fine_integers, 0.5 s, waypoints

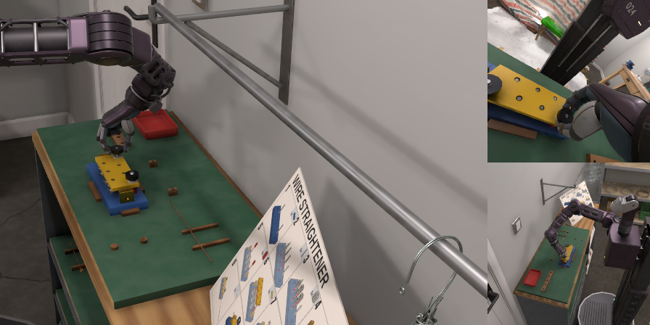R 421 -110 88, 0 0 -100, -93 36 0, 21, tips 12 23 104, 20 58 105, 5 57 104, -8 33 53, -17 33 48. Base. Camera -46 -1505 841, 44 76 -47, 87 -48 3
42109,-10979,8784,17725,-25928,59,2125,1227,2342,10380,2027,5778,10491,477,5677,10439,-810,3345,5297,-1724,3265,4773,0,0,0

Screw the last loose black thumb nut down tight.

42071,-11062,8877,1423,-31397,126,654,1422,4166,9797,1816,4726,10229,461,5023,10217,-801,3334,4927,-1744,3286,4396,-37,-90,4
